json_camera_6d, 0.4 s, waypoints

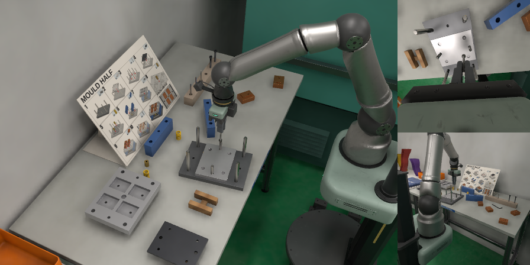R 75 -16 1364, 0 69 72, 42 -66 63, 5. Base. Camera 1991, 0 -70 -72
{"arm": {"position": [0.075, -0.016, 1.364], "rotation": [-0.906, -0.305, 0.294, 0.424, -0.655, 0.625], "gripper": 0.005}, "base": [0.000, 0.000, 0.000]}

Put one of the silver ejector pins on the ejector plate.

{"arm": {"position": [0.083, 0.075, 1.339], "rotation": [-0.906, -0.303, 0.295, 0.423, -0.654, 0.627], "gripper": 0.000}, "base": [0.000, 0.000, 0.000]}
